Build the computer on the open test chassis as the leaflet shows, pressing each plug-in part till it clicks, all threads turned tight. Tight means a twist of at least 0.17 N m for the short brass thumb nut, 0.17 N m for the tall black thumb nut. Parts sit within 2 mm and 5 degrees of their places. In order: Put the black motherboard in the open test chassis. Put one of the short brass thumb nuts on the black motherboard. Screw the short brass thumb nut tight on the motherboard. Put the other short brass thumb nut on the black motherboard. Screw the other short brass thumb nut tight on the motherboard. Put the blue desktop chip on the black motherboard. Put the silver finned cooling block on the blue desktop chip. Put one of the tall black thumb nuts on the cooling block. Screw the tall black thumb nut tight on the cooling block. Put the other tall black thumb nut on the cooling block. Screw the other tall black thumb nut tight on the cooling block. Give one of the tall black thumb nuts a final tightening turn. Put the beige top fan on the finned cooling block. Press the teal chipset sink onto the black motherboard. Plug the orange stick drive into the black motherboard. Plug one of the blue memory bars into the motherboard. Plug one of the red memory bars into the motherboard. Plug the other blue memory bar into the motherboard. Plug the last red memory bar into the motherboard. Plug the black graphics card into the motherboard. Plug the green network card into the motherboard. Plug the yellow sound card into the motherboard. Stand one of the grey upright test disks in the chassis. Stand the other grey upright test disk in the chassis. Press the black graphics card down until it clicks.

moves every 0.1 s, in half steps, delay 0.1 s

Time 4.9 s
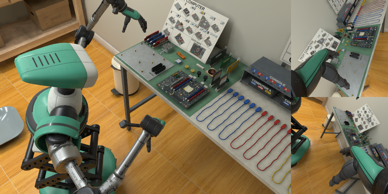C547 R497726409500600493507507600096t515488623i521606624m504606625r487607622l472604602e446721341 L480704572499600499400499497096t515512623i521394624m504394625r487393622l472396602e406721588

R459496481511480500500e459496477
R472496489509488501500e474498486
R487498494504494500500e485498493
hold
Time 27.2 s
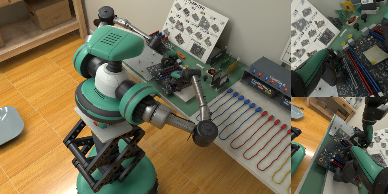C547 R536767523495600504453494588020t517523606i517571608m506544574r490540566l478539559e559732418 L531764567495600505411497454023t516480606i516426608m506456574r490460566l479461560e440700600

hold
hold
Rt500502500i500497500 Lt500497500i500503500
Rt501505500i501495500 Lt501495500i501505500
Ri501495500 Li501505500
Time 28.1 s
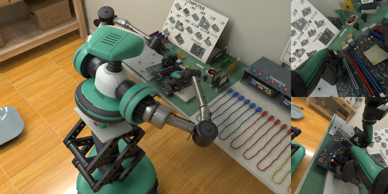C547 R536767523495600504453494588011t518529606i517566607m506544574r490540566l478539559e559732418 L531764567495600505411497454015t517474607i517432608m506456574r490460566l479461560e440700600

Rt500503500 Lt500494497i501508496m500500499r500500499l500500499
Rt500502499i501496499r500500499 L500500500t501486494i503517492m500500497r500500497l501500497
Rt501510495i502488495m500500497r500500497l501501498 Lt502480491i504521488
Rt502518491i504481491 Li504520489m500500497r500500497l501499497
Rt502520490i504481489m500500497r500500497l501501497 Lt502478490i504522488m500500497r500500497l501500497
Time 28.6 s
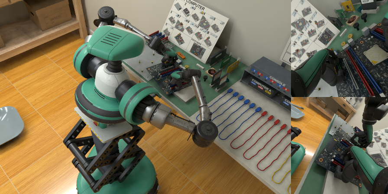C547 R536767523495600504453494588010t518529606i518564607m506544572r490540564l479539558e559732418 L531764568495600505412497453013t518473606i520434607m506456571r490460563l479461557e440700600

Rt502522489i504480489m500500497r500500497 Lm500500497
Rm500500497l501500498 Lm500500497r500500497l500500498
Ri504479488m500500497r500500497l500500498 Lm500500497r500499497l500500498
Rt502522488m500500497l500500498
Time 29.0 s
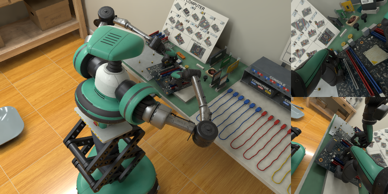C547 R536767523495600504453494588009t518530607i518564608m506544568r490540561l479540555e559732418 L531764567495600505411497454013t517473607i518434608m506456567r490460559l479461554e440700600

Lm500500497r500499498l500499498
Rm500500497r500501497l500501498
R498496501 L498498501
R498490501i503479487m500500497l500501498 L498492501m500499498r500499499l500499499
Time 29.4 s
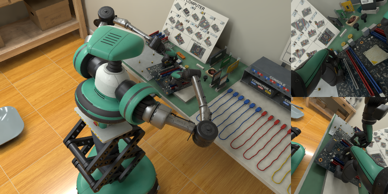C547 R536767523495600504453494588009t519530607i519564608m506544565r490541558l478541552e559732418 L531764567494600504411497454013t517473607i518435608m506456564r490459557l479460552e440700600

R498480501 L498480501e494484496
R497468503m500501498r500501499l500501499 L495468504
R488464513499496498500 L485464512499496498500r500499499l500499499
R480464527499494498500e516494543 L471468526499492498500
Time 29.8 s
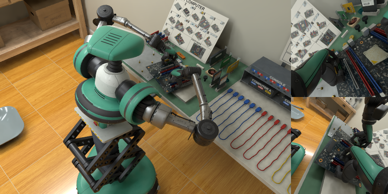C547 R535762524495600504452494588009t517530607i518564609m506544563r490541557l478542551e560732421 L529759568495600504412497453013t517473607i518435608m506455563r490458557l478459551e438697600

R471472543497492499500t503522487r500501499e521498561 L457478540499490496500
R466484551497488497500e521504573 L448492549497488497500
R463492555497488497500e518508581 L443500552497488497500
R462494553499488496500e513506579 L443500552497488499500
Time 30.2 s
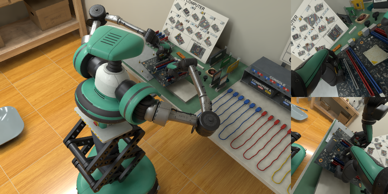C547 R529758534497600501445497584009t518530607i518564609m506545563r490542556l478542551e564732435 L520757578497600502416498446013t517473607i518435609m506455563r490458556l478458550e424699603

R463494548499490498500e508502572 L447498548497488499500
R467494542499490498500 L452500542497488499500
R475494535499492498500 L461500534499492498500
R482496526499494498500 L471500526499494498500
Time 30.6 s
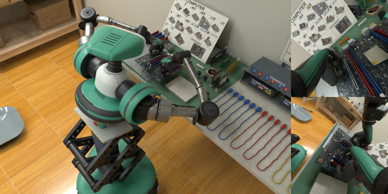C547 R522758543498600500439499579009t518530607i518564609m506545563r490542556l478542551e565732449 L510757586498600500420498440013t517473607i518435609m506455563r490458556l478458550e411704603

R487498518499496498500 L479500519500494500500
R492496512 L485498512500496500500
hold
hold
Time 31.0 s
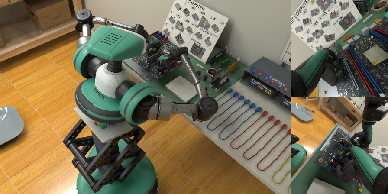C547 R520757546499600499438501578009t518530607i518564609m506545563r490542556l478542551e565732454 L507757589499600499421498438013t517473607i518435609m506455563r490458556l478458550e407705603

R501498497
hold
L498498501
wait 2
R499498498
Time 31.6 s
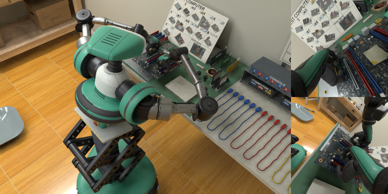C547 R520757546499600499438500578009t517530607i518564609m506545563r490542556l478542551e565732453 L507757589499600499421498438013t517473607i518435609m506455563r490458556l478458550e407705603

hold
R496498501 L496498506
R492498507 L491498510
R488498513 L487498516
R483498517500498500500 L484498519
R477498524 L476498526500498500500
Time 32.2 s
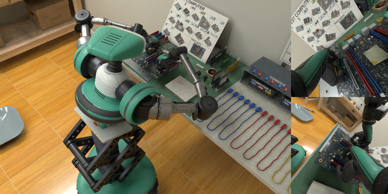C547 R519757548499600499438500578009t517530607i518564609m506545562r490542556l478542551e565732457 L505757591499600499421498438013t517473607i518435609m506455563r490458556l478458550e404707602

R471498532 L468498534
R464496541501500502500 L462498542
R459496545 L458498548503498501500
R457498546 L456498549
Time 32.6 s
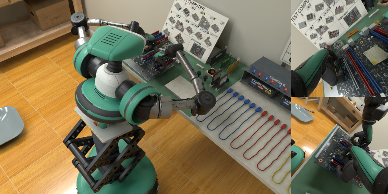C547 R513757556499600499437500577009t517530607i518564609m506545562r490542556l478542551e563732467 L499757598499600499422498438013t517473607i518435609m506455563r490458556l478458550e395711600

R458498548e483490556 L454498549t503477488
R456498549503498501500e480490555 L455498551500498500500
R457496546 L457498550
R462500540 L461500543501498502500
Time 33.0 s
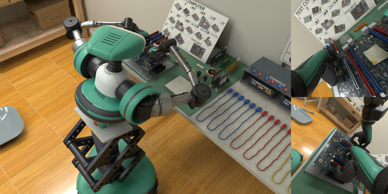C547 R503757567498600499436499577009t518530607i518564609m506545562r490542556l478542551e559731478 L489757609499600499422498437013t518473608i518435609m506455563r490458556l478458550e386716596

R467500536500500500500 L465502539
R476508526 L475508529
R485514516t503521488i505479485r500501500 L484514519500498500500
R492514507 L492514507
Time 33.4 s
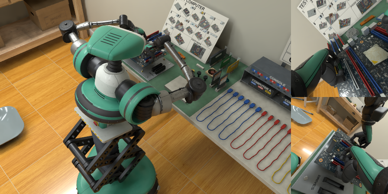C547 R498759573498600499436500577009t517530607i517564609m506545562r490542556l478542551e555731485 L484759615498600499422498437013t518474608i518435609m506455563r490458556l478458550e381719594

R498510501 L499508503
L500504500
hold
hold
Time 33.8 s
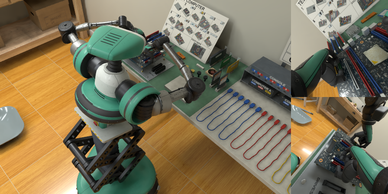C547 R498761574498600499436500577009t517530607i517564609m506545562r490543556l478542551e555732485 L484761616498600499423498437013t518473608i518435609m506455563r490458556l478458550e381719594

hold
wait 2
R501500497503500501500 L501500497
R503504497 L501502497503498501500
R502506495 L503504497
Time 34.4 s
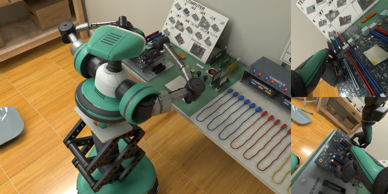C547 R498762573498600500436499576009t517530607i517564609m506545562r490543556l478542551e555733484 L484761615497600500423498436013t518473608i518435609m506455563r490458556l478458550e381719594

R500508496501500502500 L501504497
R501508497 L500506500
R499508498 L500508500
R499508498 L500510500
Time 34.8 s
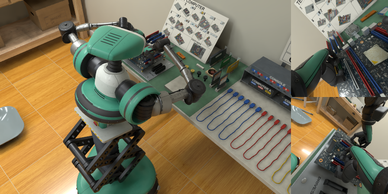C547 R498763573497600500436498576009t517530607i517564609m506545562r490543556l478542551e556734484 L484763615497600500423498436013t518473608i518435609m506455563r490458556l478458550e381719594

R499510498 L500510500
R499510498 L499508498
R499508498 L499508498
R499508498 L499508498
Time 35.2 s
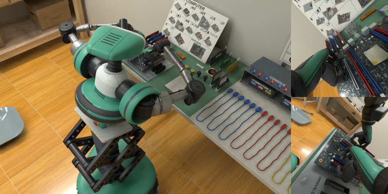C547 R498766573497600500436498576009t517530607i518564608m506545562r490543556l478542551e555735483 L484765615497600500423498436013t518473608i518435609m506455563r490458556l478458550e381719594

R499506498 L500506500
R499506498 L500506500
R499504498 L500504500
R499504498 L499504498
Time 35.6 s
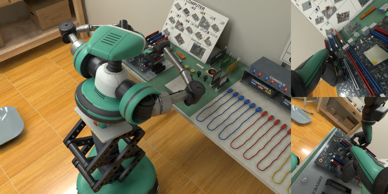C547 R498768573497600500435498576009t517530607i518564608m506545562r490543556l478542551e555736483 L484767615497600500423498436013t518473608i518435609m506455563r490458556l478458550e381720594

L500502500
R499502498 L500502500
hold
hold
R500498500 L500498500
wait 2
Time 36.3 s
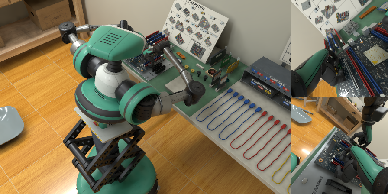C547 R498768573497600500435498576009t517530607i517564608m506545562r490543556l478542551e555736483 L484767615497600500423498436013t518473608i518435609m506455563r490458556l478458550e381720594

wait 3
R501500497t502511495i503488494
Rt500501500i500499500
Rt500499500i500501500
R499498498t499498500i499502500
Rt499497500i499502500
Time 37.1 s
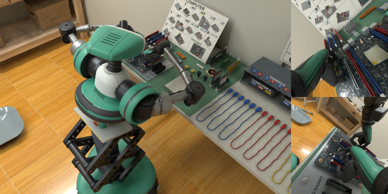C547 R498768573497600500436498576011t517529607i518565609m506545562r490543556l478542551e555736483 L484767615497600500423498436013t518473608i518435609m506455563r490458556l478458550e381720594

Rt500496500i500502500
Rt500495500i500505499m500499504r500498503l501498502
Rm500498507r500497504l500499503
Rt500498499m500499509r500498507l501498506
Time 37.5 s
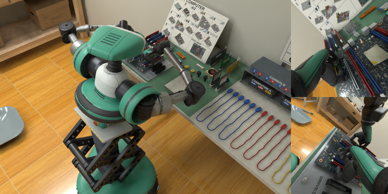C547 R498768573497600500436498576017t517525607i517569608m506544565r490542558l478541552e555736483 L484767615497600500423498436013t518473608i518435609m506455563r490458556l478458550e381720594

hold
Rm500501504r500500504l500500503
Rm500500503l500500502
Rm500500502r500500502l500500502
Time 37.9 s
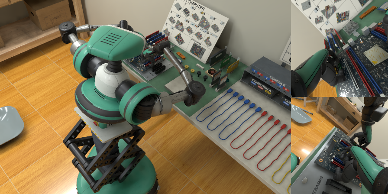C547 R498768573497600500436498576018t517524606i517571608m506543574r490540564l478540558e555736483 L484767615497600500423498436013t518473608i518435609m506455563r490458556l478458550e381720594

R499498498
R499496498t500499501
R500492500t500499500
R500488500
R500484500
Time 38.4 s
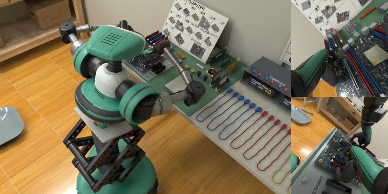C547 R498767573497600500436498576019t517523606i517571608m506543574r490540566l479539559e555736483 L484767615497600500423498436013t518473608i518435609m506455563r490458556l478458550e381720594

R504474499
R512458498
R533454496
R562462494
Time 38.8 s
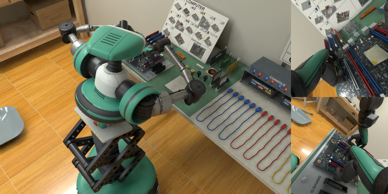C547 R500760573497600501436498576019t517523606i517571608m506543574r490540566l479539559e556733483 L484767615497600500423498436013t518473608i518435609m506455563r490458556l478458550e381720594

R578474492
R574480491
R555486494
R535490495
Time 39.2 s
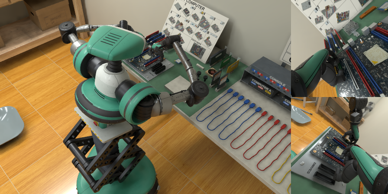C547 R515755571497600501436498577019t517523606i517571608m506543574r490540566l479539559e559732478 L484767615497600500423498436013t518473608i518435609m506455563r490458556l478458550e381720594

R518494497
R508498499
hold
hold
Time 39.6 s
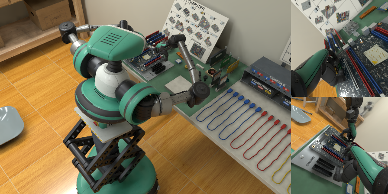C547 R518754571497600500436498576019t517523606i517571608m506543574r490540566l479539559e559731477 L484767615497600500423498436013t518473608i518435609m506455563r490458556l478458550e381720594

hold
Rt500500502i499501502
Rt501495509i498507510 Lt502477487i504521488
Rt502483516i498520516
Rt500472515i499527513
Rt499471508i500522506
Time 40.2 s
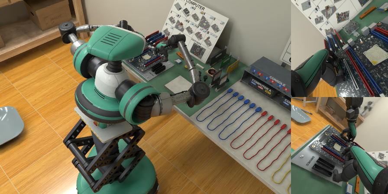C547 R518754571497600500436498577054t518501624i515596625m506543574r490540566l479539559e559731477 L484767615497600500423498436013t517473608i517435609m506455563r490458556l478458550e381720594

Rt498482502
Rt497493499i500506499
Rt498497499
hold
hold
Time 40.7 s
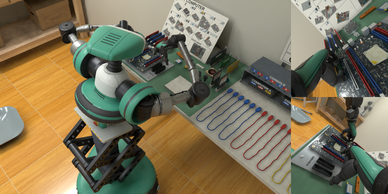C547 R518754571497600500436498576071t515488623i515605624m506543574r490540566l479539559e559731477 L484767615497600500423498436013t517473608i517435609m506455563r490458556l478458550e381720594

R500490500t499504501i500499500 Lt503478489i504519489
R502478499t500512502i500494502 Lt501490496i502509496
R513466500500508500500t500516501i500489501 Lt500501500i500500501
R531464497500518500500t500513500i500489500e508474488 Li500499500
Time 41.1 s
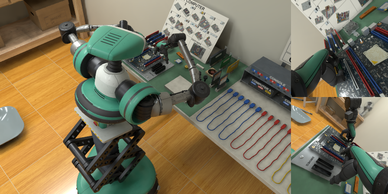C547 R519751571497600500437498578057t515499625i515598626m506543574r490540566l479539559e559730478 L484767615497600500423498436013t518473608i518435609m506455563r490458556l478458550e381720594

R564482493499536498500t500510499i500491499e515478467 L499498498t499502500i499498500
R593506491497552499500t500511500i500490500e520490450 L499498498t499503500i499497499
R614520489497562499500t500514500i500488500 L499496498t499504500i499496500
R620522489499564498500t500514500i500488500 L500492500t500504499i500494499m500501505r500500503l500502504
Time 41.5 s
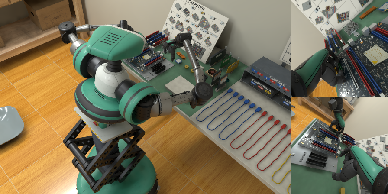C547 R536750570498600500466500594035t515513624i515584626m506543574r490540566l479539559e563727469 L484767615497600500423498436018t517477608i517432609m506455563r490458556l478458550e381720594

R614520489499562498500i500489500 L500482500m500501506r500501504l500501503
R599522490499556498500t500501500i500496500 L498472501500502500500t500501499m500500506r500502507l501502506
R570534493499540498500t501513497i502484497m500500498r500500498l500500499 L490456508500510500500m500500506r500501504l501501503
R539544496499522498500t500501500i500496500m500501500r500500501l500499500 L475442520500520500500m500500505r500500504l500500502
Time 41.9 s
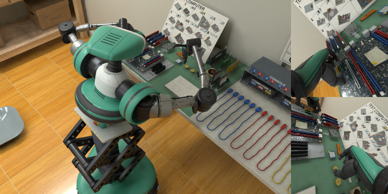C547 R556756568499600500504500600020t515523624i515572625m506543574r490540565l478539559e564728462 L484761616497600501421498438023t517479607i517427608m506456570r490459562l479461556e380719593

R515540499499510498500t501507499i501491499r499500500 L449434541500538500500m500501504r500500502l500500502
R504528500t501518495i502481494m500500498r500500498l501500498 L426430558498558501500i500501500m500500502r500501503
R500514500499500498500t499497501i499503501m500500501r500500501l501500500 L413428569497570499500r500500502
Rt499492502r500500501 L412428572497572499500r500500502l500500502
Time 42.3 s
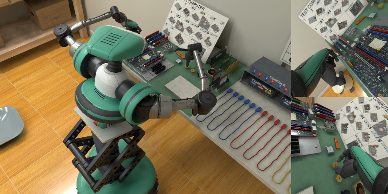C547 R558762568499600499508501600000t516536621i517556622m506544572r490540564l479539558e564730461 L471747626498600501405498470022t517479606i517428608m506456574r490460565l478461558e374722589

L414428571497572499500
Rl500500501 L418432567496570500500
Rt500498500 L431440556496560500500
L444452545498548501500l501500500
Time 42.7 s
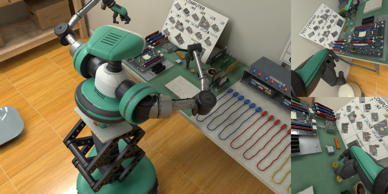C547 R558762568500600499508501600019t515523624i515570626m506544574r490540566l479539560e564730461 L453732641501600499402501521022t517479606i517428608m506456574r490459566l478461559e379718592

L463468531499534503500
L475480520499522503500
hold
hold
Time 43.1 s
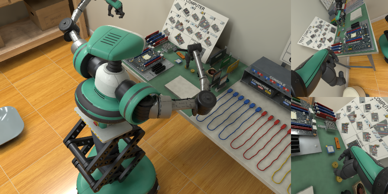C547 R558762568500600499508501600019t515523624i515570626m506544574r490540566l479539560e564730461 L449728645501600499406501534022t517479606i517428608m506456574r490459566l479461559e384714595

L500500500501500502500
hold
hold
R498504501
R498510501e501498497
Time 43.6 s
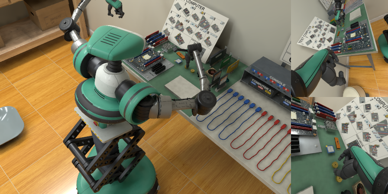C547 R558762568500600499508501600019t515523624i515570626m506544574r490540566l479539560e564730461 L449728645500600499406500534022t517479606i517428608m506456574r490459566l479461559e384714596

R498520501
R500522500
R497520499 L499498498
R499514498
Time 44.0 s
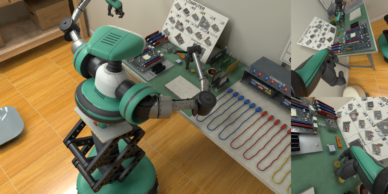C547 R558767568499600499508501600019t515523624i515570626m506544574r490540566l479539560e564731461 L449728645500600499406500534022t517479606i517428608m506456574r490459566l479461559e384714596

R500508500
hold
hold
Rt500503500i500495499
Rt500505500i500493499
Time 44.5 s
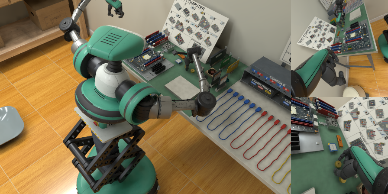C547 R558768568499600499508501600017t515524624i515568625m506544574r490540566l479539560e564732460 L449728645500600499406500534022t517479606i517428608m506456574r490459566l479461559e384714596

Ri500494500
Rt500504500i500496500
Rt500504500i500501500
Rt500504500
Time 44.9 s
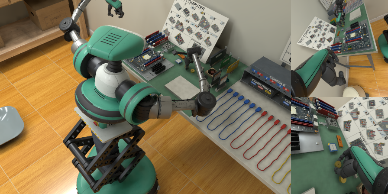C547 R558768568499600499508501600011t515529625i515567626m506544574r490540566l479539560e564732460 L448728645500600499406500534022t517479606i517428608m506456574r490459566l479461559e384714596

Rt500503499i501494499m500500499
Rt500503499i501491498m500500497r500500497l500500498
Rt500501499i501492498
Rt501504499m500500497r500500497l501500497
Rm500500497r500500497
Ri500495499m500500497l501501498
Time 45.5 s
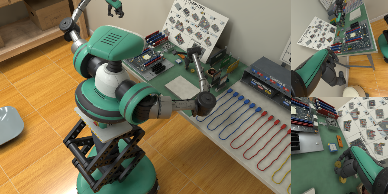C547 R558768568499600499508501600011t515528624i515564625m506544571r490540563l479539557e564732461 L448728645500600499406500534022t517479606i517428608m506456574r490459566l479461559e384714596

hold
R499498498m500500498r500501498l500501499
R499490498
R499478498
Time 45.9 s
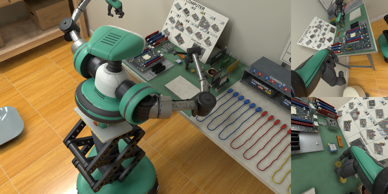C547 R558768568499600499508501600011t515529624i515564625m506544568r490541561l479540555e564732460 L449728645500600499406500534022t517479606i517428608m506456574r490459566l479461559e384714596

R496456500500496500500t500504499i501493498l500500499
R489440498500490500500m500500499
R471446496500470500500t500505499i501494499
R452462492500452500500
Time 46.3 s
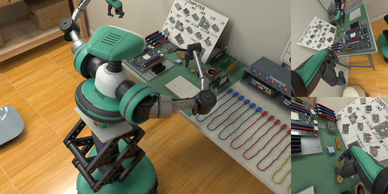C547 R555757568500600499498501600011t515528624i515563625m507544567r490541560l478540554e564728462 L449728645500600499406500534022t517479606i517428608m506456574r490459566l479461559e384714596

R441480492500440500500
R437492492500434500500t500507498i501493498m500500499r500501499l500501499e494502519
R435498492501434502500t500508498i501492498m500500498r500501498
R434498491499434503500t500509498i501491498l500501498
